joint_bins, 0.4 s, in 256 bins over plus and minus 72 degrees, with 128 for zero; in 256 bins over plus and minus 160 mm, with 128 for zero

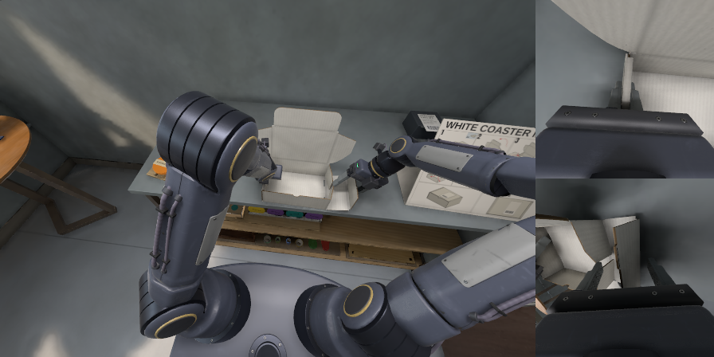R joints 34 31 29 101 -11 52 0, 455 -223 48, 2 43 -90, -3 -90 -43, 81. L joints -54 46 -39 115 -29 6 51, 499 64 24, 52 -1 -85, -2 -100 0, 10. Torso joints 412. Base. Head 7 54. Camera 42 8 636, 58 7 -81, 12 -99 0

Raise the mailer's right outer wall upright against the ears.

127 131 131 130 129 125 130 208 128 128 128 128 128 128 128 21 127 128 128 128 128 128
